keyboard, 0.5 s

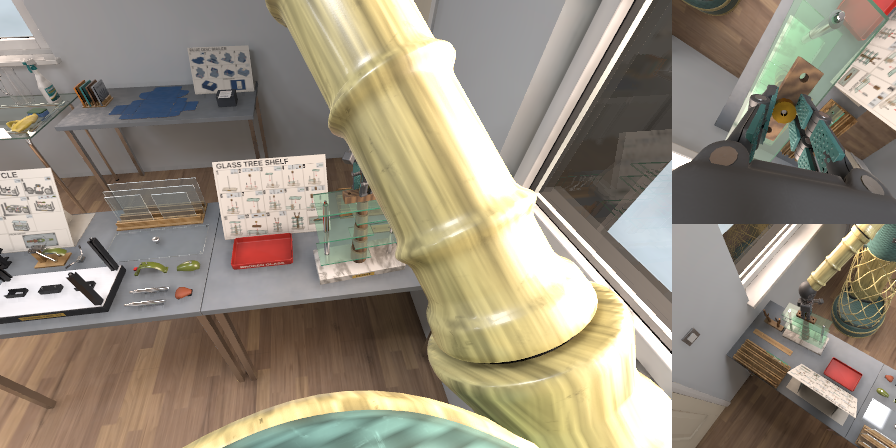R 82 545 705, 0 100 0, -46 0 89, 27. Base. Head -23 45. Camera 893, 0 71 71, 100 0 0

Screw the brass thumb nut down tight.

> z12
